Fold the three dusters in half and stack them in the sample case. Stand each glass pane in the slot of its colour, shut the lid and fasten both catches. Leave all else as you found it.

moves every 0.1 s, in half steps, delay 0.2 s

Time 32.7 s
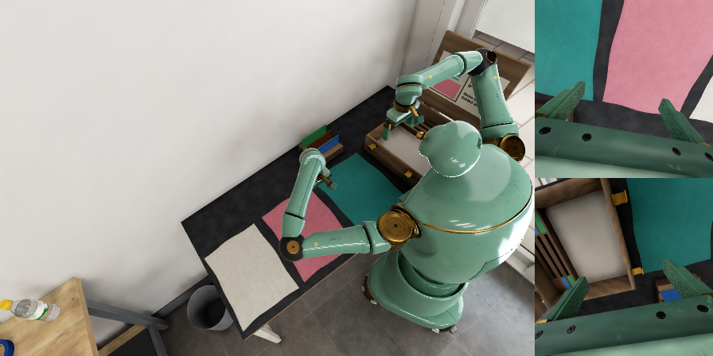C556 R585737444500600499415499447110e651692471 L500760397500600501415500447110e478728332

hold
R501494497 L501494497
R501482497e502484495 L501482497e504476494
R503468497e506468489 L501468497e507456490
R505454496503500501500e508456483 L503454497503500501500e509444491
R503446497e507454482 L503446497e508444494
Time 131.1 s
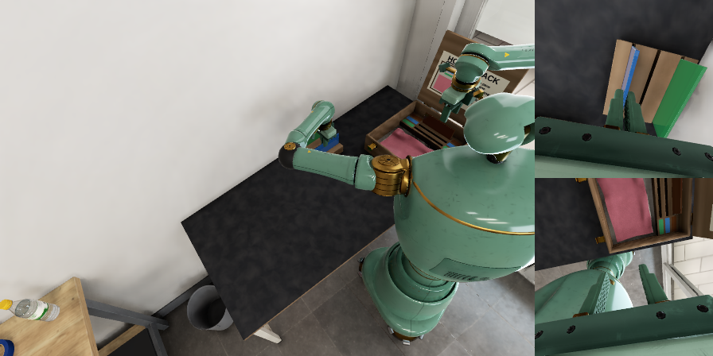C556 R616705427500600500582500557045e687656413 L515773468500600501445500583004e483705405

L507412501500502500500
L521420504500508500500
L540438506500516500500
L564460511501524502500
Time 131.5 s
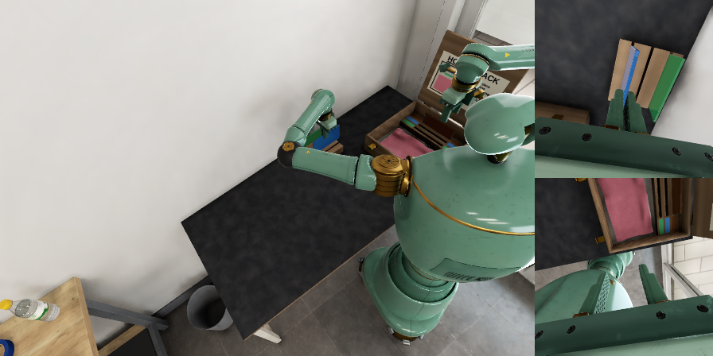C556 R616705427500600500582500557045e687656413 L516757468501600500445500584004e483702404

L582480512500530500500
L591492512500534500500e535504554
L595496512500538500500e541502558
L598498513502538499500
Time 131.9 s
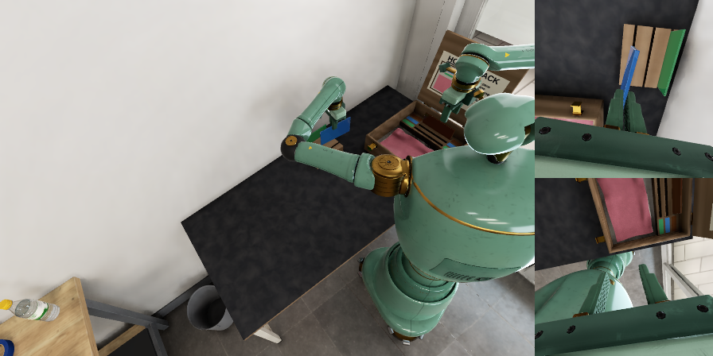C556 R616705427500600500582500557045e687656413 L528749470500600500459500591004e487702412

L600500513501536497500
L598500513501536497500
L597500512500536500500
L597498512500536500500
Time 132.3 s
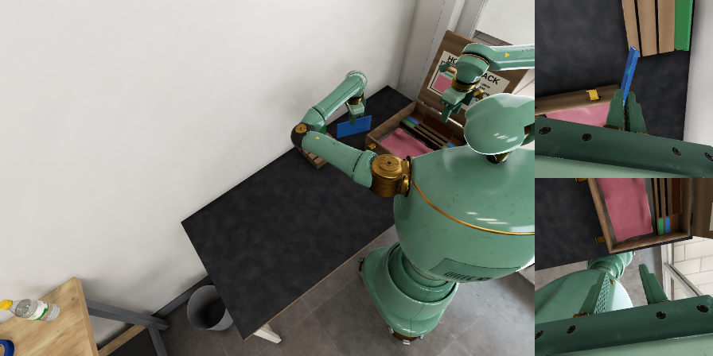C556 R616705427500600500582500557045e687656413 L549749474500600500485500599004e497703425

L597498512502538499500
L597500512502538499500
L597500512502536499500
L595498512502536499500
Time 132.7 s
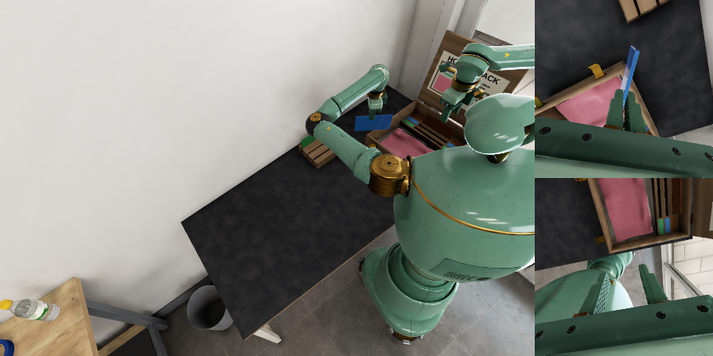C556 R616705427500600500582500557045e687656413 L569749477500600500513500599004e511705437

L596498514501536497500
L598500513499536498500
L597500512502536499500
L597498512502536499500
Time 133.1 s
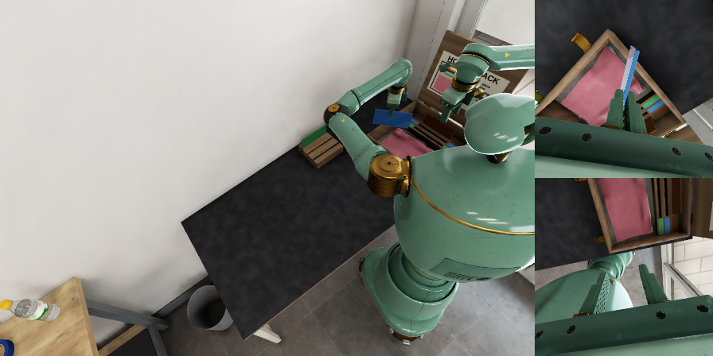C556 R616705427500600500582500557045e687656413 L590749480500600500539500592004e528706445

L596498514502538499500
L596498514502538499500
L595500512502536499500
L590502501501532497500
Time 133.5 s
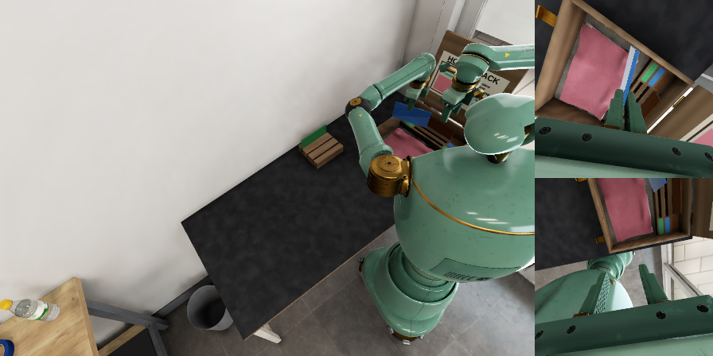C556 R616705427500600500582500557045e687656413 L611749484500600499562501578004e549707449

L585506490501528497500
L571516482502520499500
L553528476502512499500
L530542478
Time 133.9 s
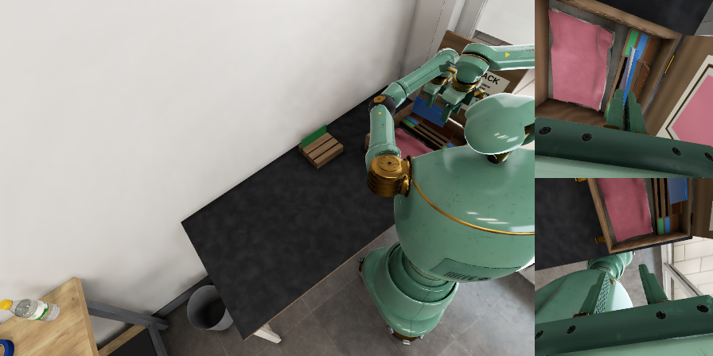C556 R616705427500600500582500557045e687656413 L630750485500600499579500561004e570708448

L514552483e506542489
L505554491
L501548497
L499534498
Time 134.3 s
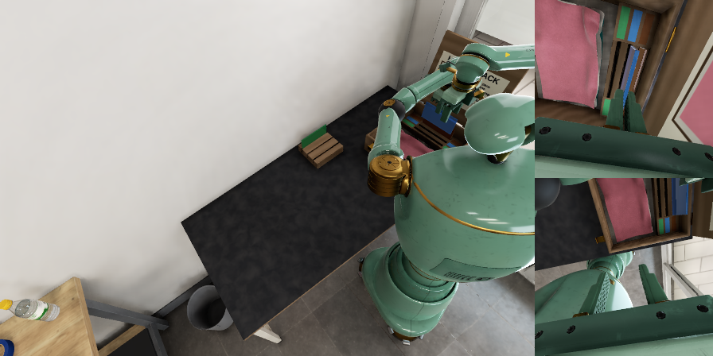C556 R616705427500600500582500557045e687656413 L638759481500600500582500557004e576713445

L499520498
hold
hold
L500498500
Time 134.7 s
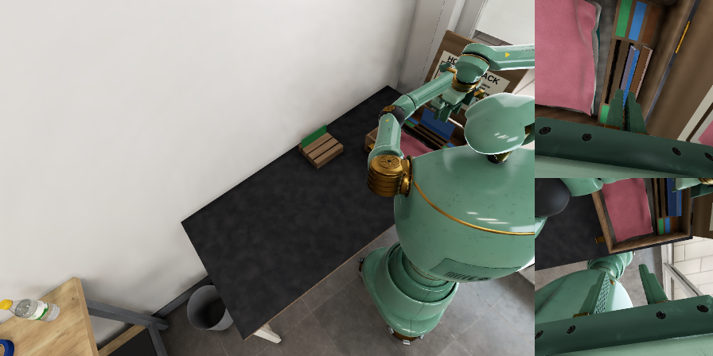C556 R616705427500600500582500557045e687656413 L638767481500600500582500557004e576718444

hold
hold
L498500501497500497500
L496502502494500496500
L497502503491500495500
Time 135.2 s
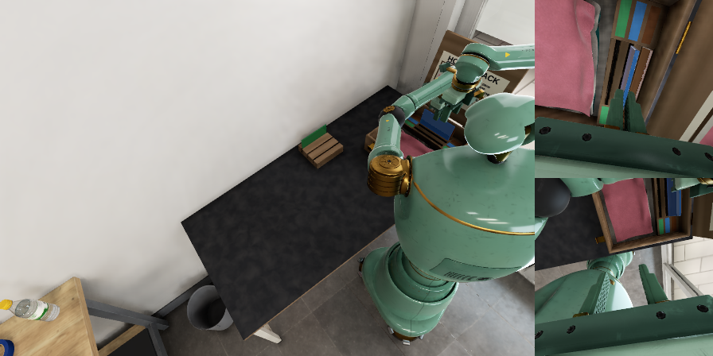C556 R616705427500600500582500557045e687656413 L638767481501600500582500557004e576718444

L497502503490500493500
L499506503
L498508501497500499500
L500508500
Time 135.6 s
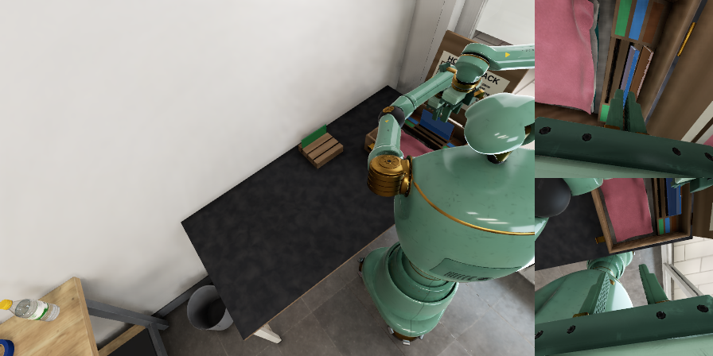C556 R616705427500600500582500557045e687656413 L637768482505600494582500557004e576719444

L498508501
L497506503
L494502507
L496502506
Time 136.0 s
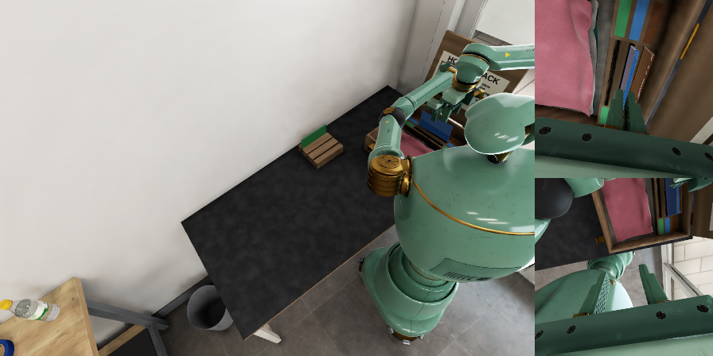C556 R616705427500600500582500557045e687656413 L637771482505600493582500557004e577720443

L497504503
L497508503502500499500
L496510502
L498512501
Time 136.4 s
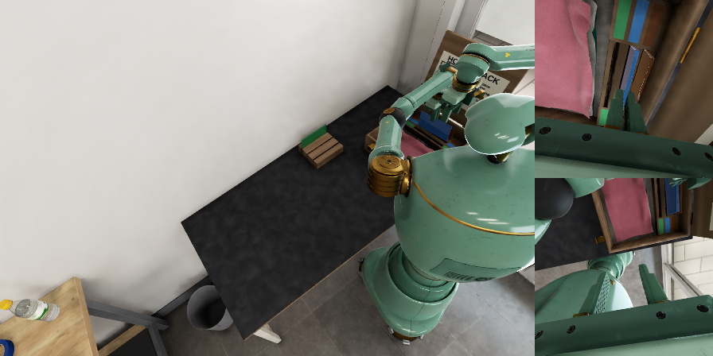C556 R616705427500600500582500557045e687656413 L637772483505600492583500556004e577720443

L498512501503500503500
L500510500
L499510498506500504500
L501510497506500504500
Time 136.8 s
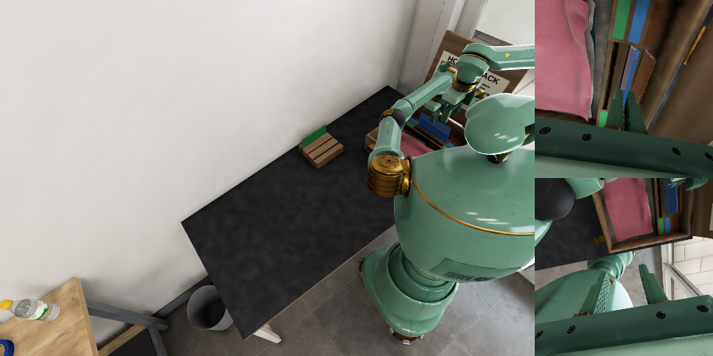C556 R616705427500600500582500557045e687656413 L637774483505600493583500556004e577721443

L501510497506500504500
L501510497
L501508497503500503500
L502508495505500502500
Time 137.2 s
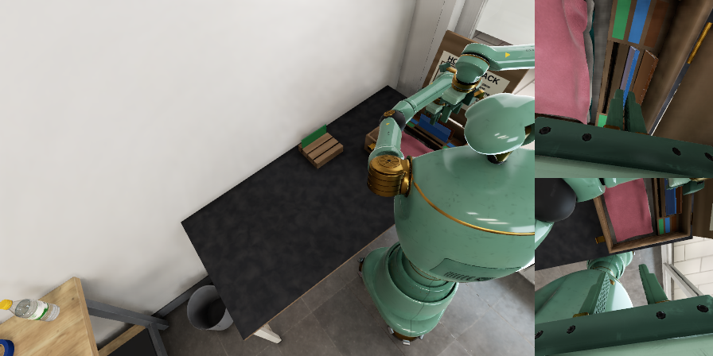C556 R616705427500600500582500557045e687656413 L637776482503600496583500556004e577722442

L502508495505500502500
L502506495503500503500
L502506495
L501504497500500500500
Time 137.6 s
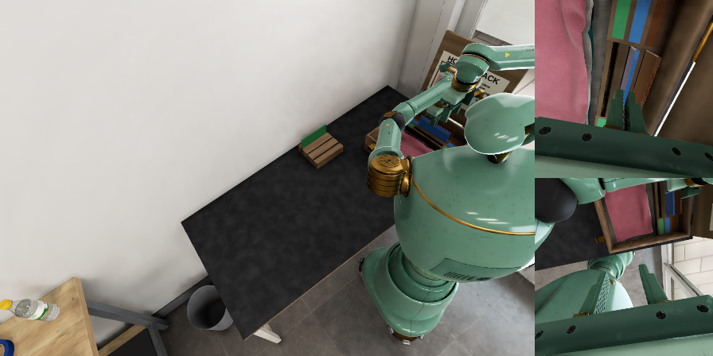C556 R616705427500600500582500557045e687656413 L638778481501600500583500556004e577724442

L501504497
hold
hold
L500498500500500500500
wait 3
L500500500500500500510
L502500499500500500505
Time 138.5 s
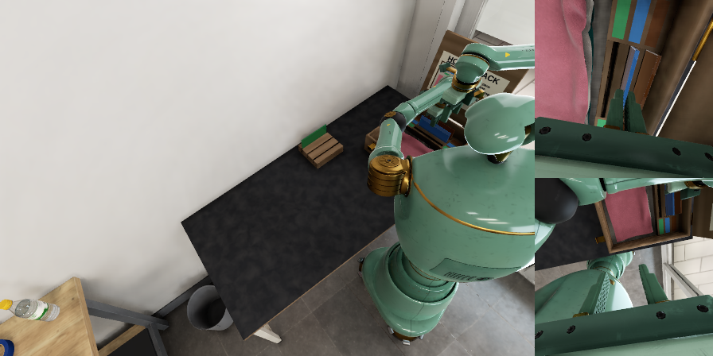C556 R616705427500600500582500557045e687656413 L638778481500600500583500556004e578724441

hold
L499498498
L499500498500500500507
L499502498
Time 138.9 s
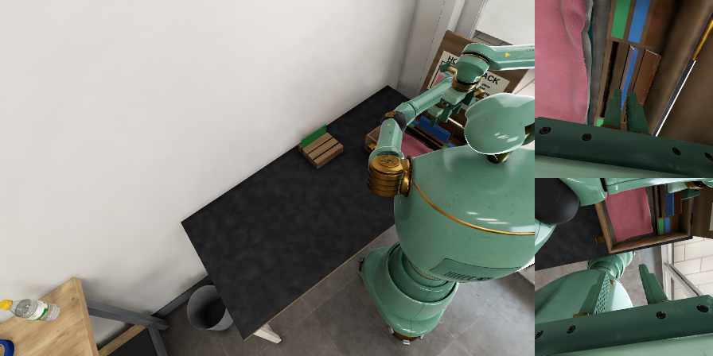C556 R616705427500600500582500557045e687656413 L638779481500600500583500556009e578724441

L501502497
hold
L499500498
hold
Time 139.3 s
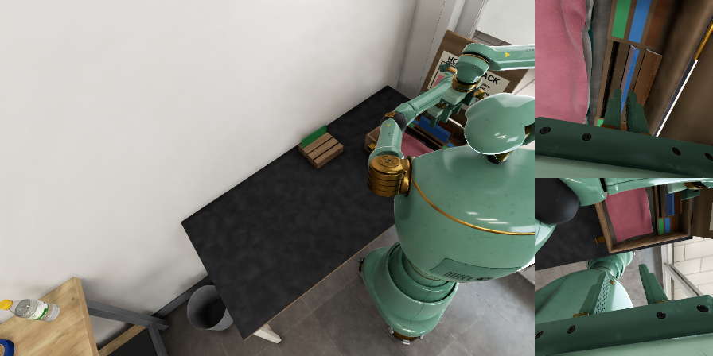C556 R616705427500600500582500557045e687656413 L638779481500600500583500556009e578724441

L499496498
L500488500
L498476501499500498506
L496460500499498498500
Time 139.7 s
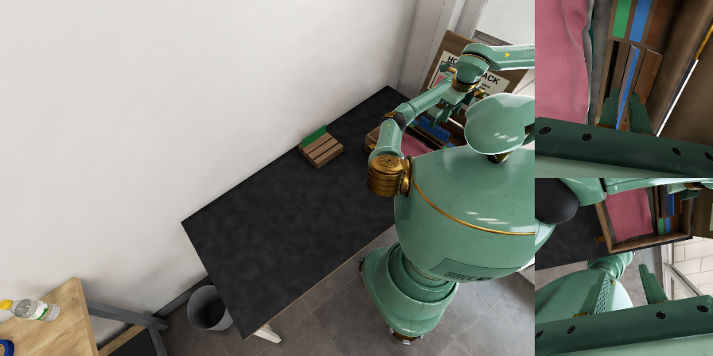C556 R616705427500600500582500557045e687656413 L638779481500600500583500556016e578724441

L485450500500494500500
L465448500500488500500
L442458502500482500500
L417474506500474500500
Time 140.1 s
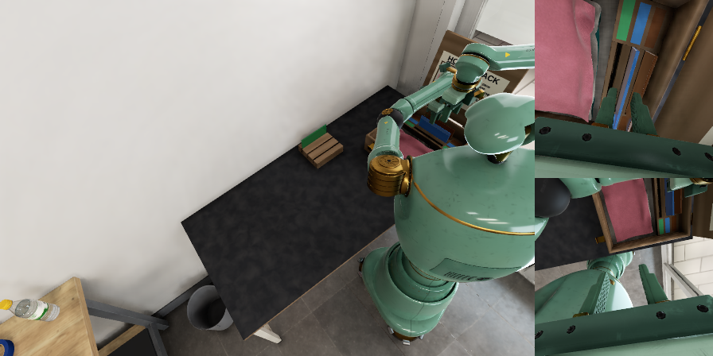C556 R616705427500600500582500557045e687656413 L636770481500600500581500559022e575721443

L399488505498468501503
L391496505498464501500
L389498506498462501500
L387500506498462501500
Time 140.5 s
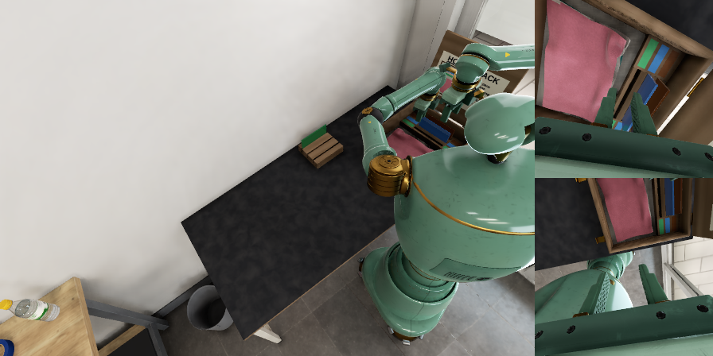C556 R616705427500600500582500557045e687656413 L618765482501600501568499574025e558720447

L389500506498464501500
L386498505498462501500
L386498505498462501500
L387500506498462501500
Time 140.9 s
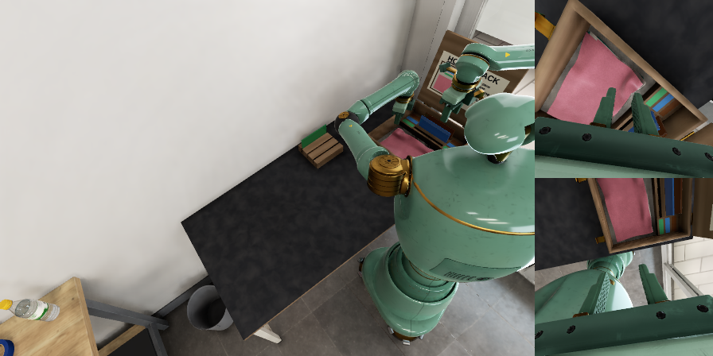C556 R616705427500600500582500557045e687656413 L595765483501600501546499589025e536719445

L387500506498462501503
L389498506498464501500
L387498506498464501500
L389498506498464501500
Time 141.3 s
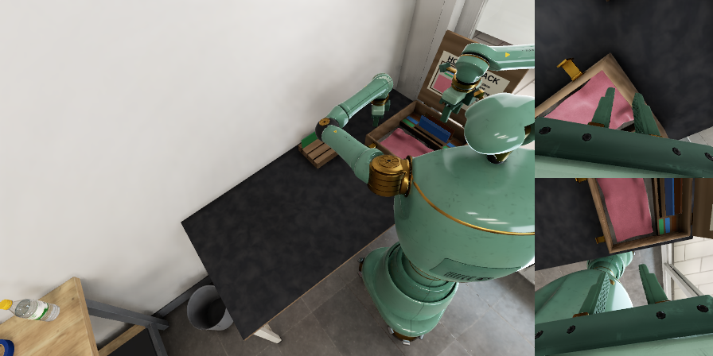C556 R616705427500600500582500557045e687656413 L571765484501600501519499598028e518717438

L391498505498464501500
L389498506500464500500
L389498506501464502500
L389498506499462503500
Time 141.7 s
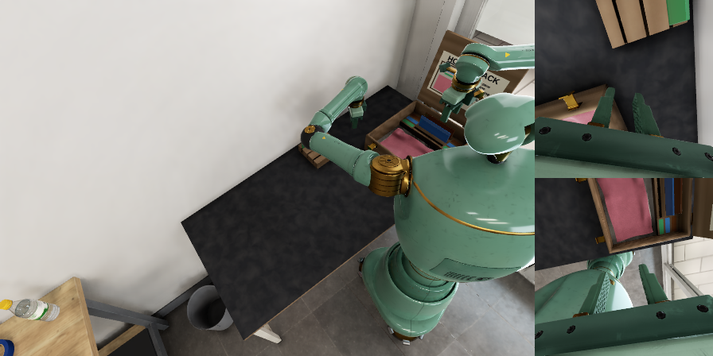C556 R616705427500600500582500557045e687656413 L547764484501600500493500600028e503714429

L389498506498462501503
L389498506500464500500
L393498506501466502500
L406498505501468502500
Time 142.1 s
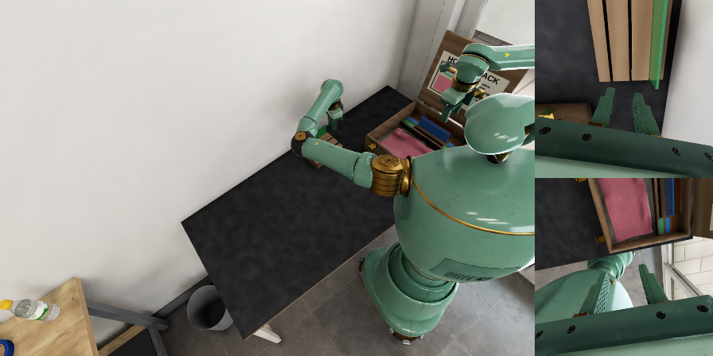C556 R616705427500600500582500557045e687656413 L523764485501600500466501594031e494711421

L424498505500474500500
L447498504500482500500
L468500501501490502500
L487500499501496502500
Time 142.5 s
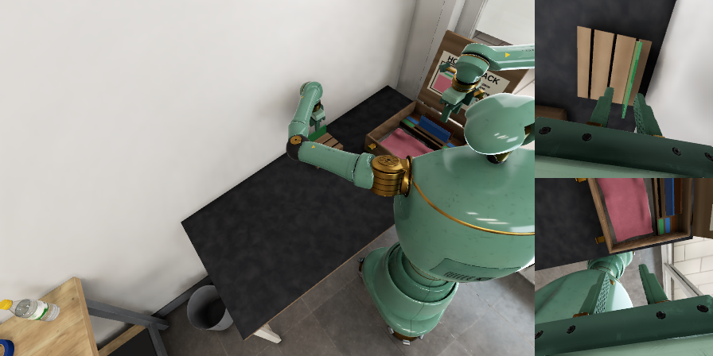C556 R616705427500600500582500557045e687656413 L506764486501600500448501586031e490709416

hold
hold
L502510499
L503524501
L504538500
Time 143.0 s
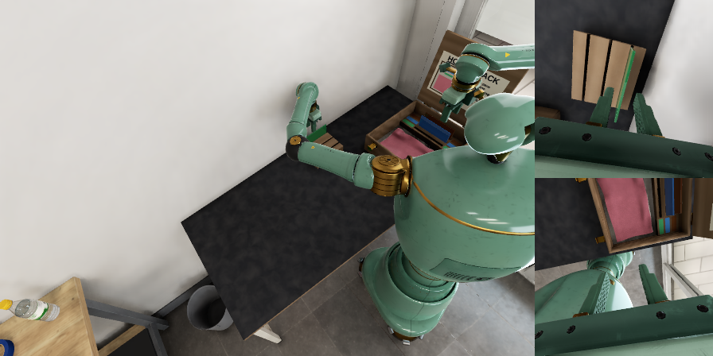C556 R616705427500600500582500557045e687656413 L502764486501600500444500583031e489709415

L504544500500498500500
L502542499
L500536500
L502526499
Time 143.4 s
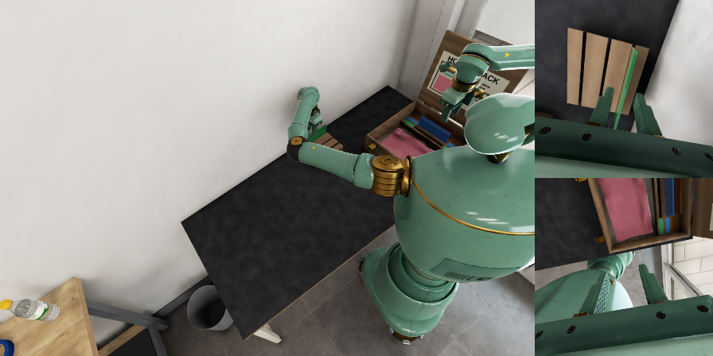C556 R616705427500600500582500557045e687656413 L503771486501600500444500583031e490711416

L502516499
hold
L500502500
hold
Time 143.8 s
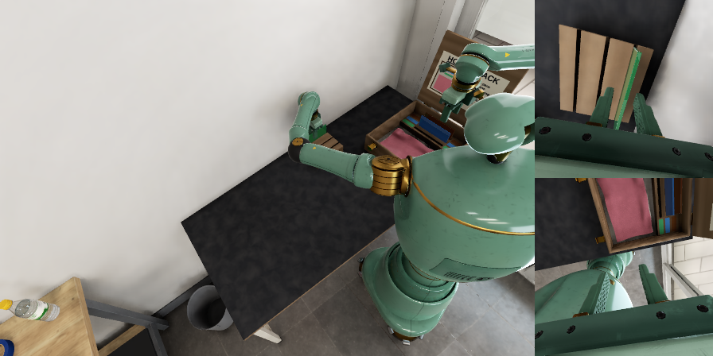C556 R616705427500600500582500557045e687656413 L503777487500600500444500583031e491714416

hold
L499498498500500500469
hold
hold
hold
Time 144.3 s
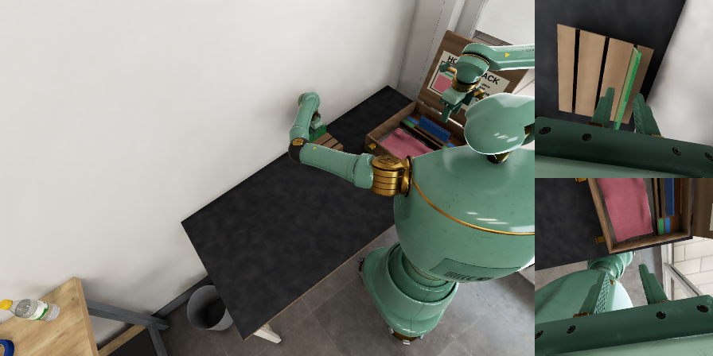C556 R616705427500600500582500557045e687656413 L503778487501600500444500583013e491714416

hold
hold
L503492497
L501486497
L501474497
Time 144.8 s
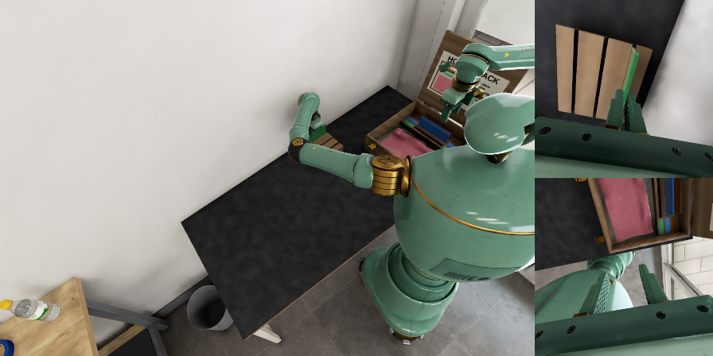C556 R616705427500600500582500557045e687656413 L502778487500600501444499583004e491714416

L501462497
L501446497
L502432499
L504418498
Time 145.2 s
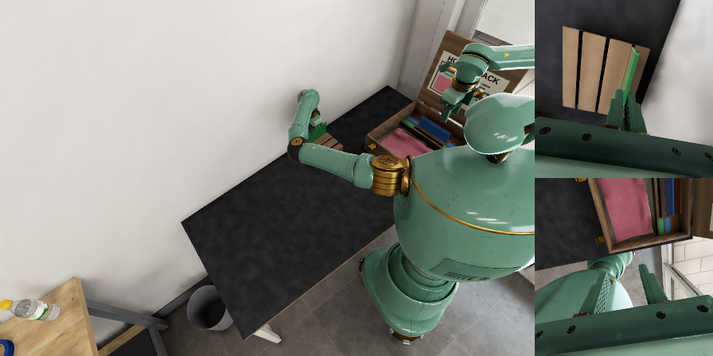C556 R616705427500600500582500557045e687656413 L502772487500600500444500583004e491712416

L506410499500504500500
L523418498500510500500
L543438498500516500500
L567460499500524500500
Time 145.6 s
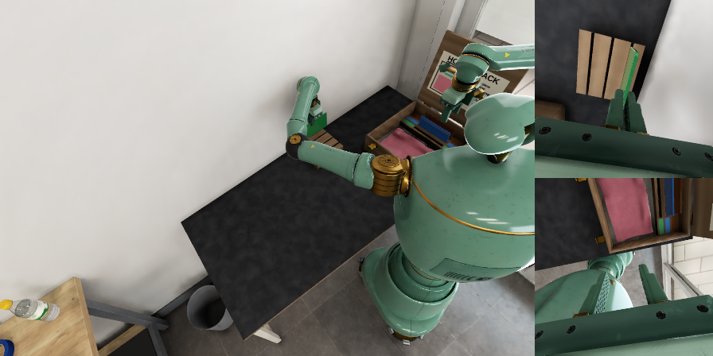C556 R616705427500600500582500557045e687656413 L504755486501600500445500584004e490707416

L586480497500530500500
L598492494500534500500
L602496494500536500500
L602498494499538498500
